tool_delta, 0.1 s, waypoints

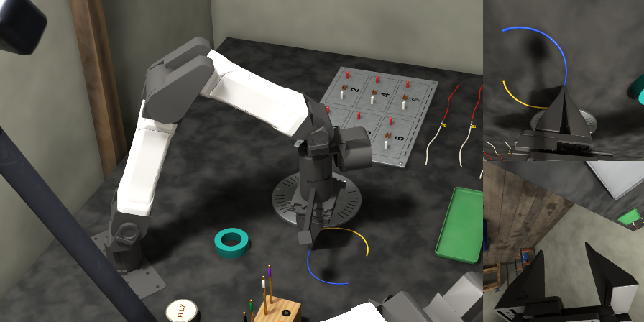R 259 894 675, 57 72 40, -43 -16 89, 75. L 75 1004 1083, 4 99 10, -94 0 34, 0. Camera 1017, -3 60 80, 100 5 0

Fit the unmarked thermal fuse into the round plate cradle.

L500500500500500501500
